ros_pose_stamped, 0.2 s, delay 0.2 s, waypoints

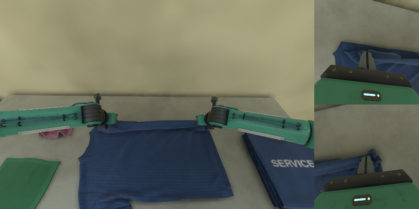R 594 -248 860, 52 0 -86, 1 -100 1, 3. L 573 236 900, 52 -1 -86, -1 -100 1, 4. Base. Head 0 46. Camera 136 0 1474, 69 0 -72, 0 -100 0
right_pose: {position: {x: 0.5944, y: -0.2480, z: 0.8600}, orientation: {x: 0.964, y: 0.004, z: 0.267, w: 0.002}}
right_gripper: {position: 0.0034}
left_pose: {position: {x: 0.5728, y: 0.2359, z: 0.9000}, orientation: {x: 0.964, y: -0.002, z: 0.268, w: 0.005}}
left_gripper: {position: 0.0038}
base: {forward: 0.0000, left: 0.0000, turn_left: 0.000}
head: {pan: -0.002, tilt: 0.799}

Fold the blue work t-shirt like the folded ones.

right_pose: {position: {x: 0.5804, y: -0.2500, z: 0.8480}, orientation: {x: 0.950, y: 0.000, z: 0.313, w: 0.003}}
right_gripper: {position: 0.0025}
left_pose: {position: {x: 0.5428, y: 0.2359, z: 0.8700}, orientation: {x: 0.956, y: -0.002, z: 0.292, w: 0.005}}
left_gripper: {position: 0.0023}
base: {forward: -0.0006, left: 0.0001, turn_left: 0.000}
